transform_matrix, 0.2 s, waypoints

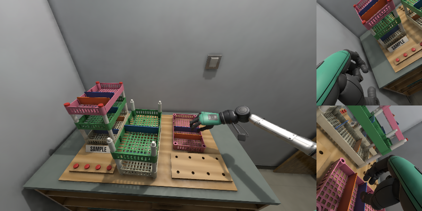R 487 -258 1011, 34 27 -90, 15 93 33, 22, tips 15 29 125, 23 65 126, 6 65 126, -10 40 66, -21 39 59. L 226 446 1242, 0 0 -100, -99 15 0, 19, tips 17 -23 107, 17 -71 107, 7 -44 74, -10 -40 66, -21 -39 60. Base. Camera 100 -9 1441, 83 -9 -56, -10 -99 0
right matrix: -0.928 0.154 0.340 0.487 0.252 0.930 0.268 -0.258 -0.275 0.334 -0.901 1.011; gripper: 0.022; thumb: 0.015 0.029 0.125; index: 0.023 0.065 0.126; middle: 0.006 0.065 0.126; ring: -0.010 0.040 0.066; little: -0.021 0.039 0.059
left matrix: -0.150 -0.989 0.000 0.226 -0.989 0.150 0.001 0.446 -0.001 0.001 -1.000 1.242; gripper: 0.019; thumb: 0.017 -0.023 0.107; index: 0.017 -0.071 0.107; middle: 0.007 -0.044 0.074; ring: -0.010 -0.040 0.066; little: -0.021 -0.039 0.060
base: 0.000 0.000 0.000

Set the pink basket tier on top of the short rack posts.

right matrix: -0.901 0.170 0.400 0.514 0.293 0.916 0.273 -0.297 -0.320 0.363 -0.875 0.982; gripper: 0.021
left matrix: -0.150 -0.989 -0.001 0.227 -0.989 0.150 0.001 0.446 -0.001 0.001 -1.000 1.242; index: 0.017 -0.071 0.108; middle: 0.006 -0.044 0.074
